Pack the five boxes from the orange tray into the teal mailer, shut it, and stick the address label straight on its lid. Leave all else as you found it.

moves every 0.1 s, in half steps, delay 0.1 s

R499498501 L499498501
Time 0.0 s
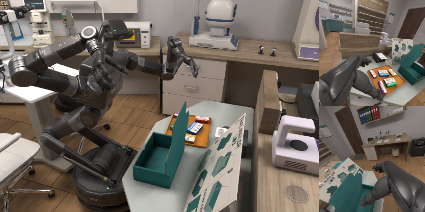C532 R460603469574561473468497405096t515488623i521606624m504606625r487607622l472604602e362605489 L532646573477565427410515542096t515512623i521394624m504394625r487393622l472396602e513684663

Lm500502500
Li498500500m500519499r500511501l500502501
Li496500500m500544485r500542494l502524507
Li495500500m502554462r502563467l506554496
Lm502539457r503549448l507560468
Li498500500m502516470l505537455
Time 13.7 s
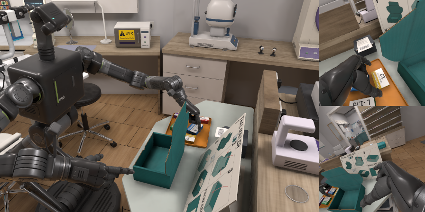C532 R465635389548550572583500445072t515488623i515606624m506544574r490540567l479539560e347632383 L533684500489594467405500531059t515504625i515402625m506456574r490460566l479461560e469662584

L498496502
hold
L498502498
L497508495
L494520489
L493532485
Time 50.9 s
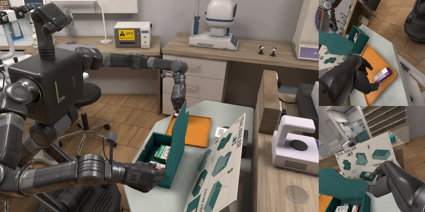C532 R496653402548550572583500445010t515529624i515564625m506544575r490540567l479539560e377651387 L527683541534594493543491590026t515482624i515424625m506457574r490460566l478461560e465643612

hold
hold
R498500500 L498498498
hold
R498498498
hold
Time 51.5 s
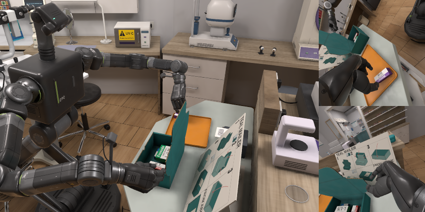C532 R496653402548550572583500445010t515529624i515564625m506544575r490540567l479539560e377651387 L527683541534594494543491590026t515482624i515424625m506457574r490460566l478461560e465643612

hold
hold
L504506499t500498500i500502500
L510514498t501493499i501507499m500500499r500500499l501500499
L516526497t500499500i500502500m500500501r499500500l501500500
L518534497500502500500t501494499i501506499m500500499r500500499l500500499
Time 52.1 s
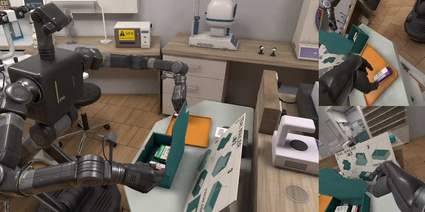C532 R496653402548550572583500445010t515529624i515564625m506544575r490540567l479539560e377651387 L528685540533594494543491590020t515478624i515428625m506457573r490460566l479461559e465644611

L512538498t500502501i500499501m500500501r500500501l500500501
L504534501
L500526502
L498518500t500501500
hold
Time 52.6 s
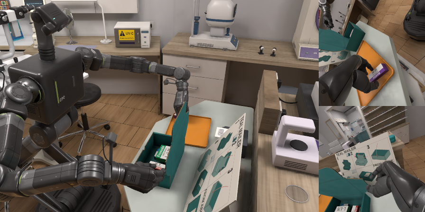C532 R496653402548550572583500445010t515529624i515564625m506544575r490540567l479539560e377651387 L530694540533594493543491590023t515480625i515427626m506457574r490460567l479461560e466648608

hold
hold
Lt500496500i500505500
L498498502t500494500i500507500
Li500507500
Lt500495500i500507500
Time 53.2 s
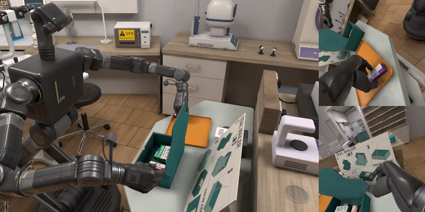C532 R496653402548550572583500445010t515529624i515564625m506544575r490540567l479539560e377651387 L530694540533594493543491590016t515475625i515432626m506457574r490460567l479461560e466648608

Lt500495500i500507500
Lt500499500i500504499
Lt500494498i501508497m500500499r500500499l500500499
Lt501488497i502512496m500500497r500500497l501500497
L500496500t501484495i502514495
